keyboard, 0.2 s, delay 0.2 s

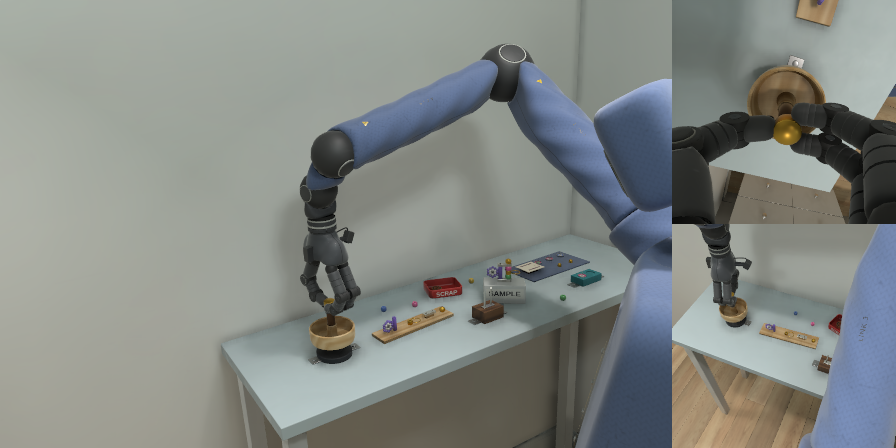R -59 542 1107, 0 100 0, 66 0 -75, 12, tips 0 -18 158, 15 16 159, -15 17 159. Camera 1505, -3 30 95, 100 8 0

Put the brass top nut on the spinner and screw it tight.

> d1 e21 x12
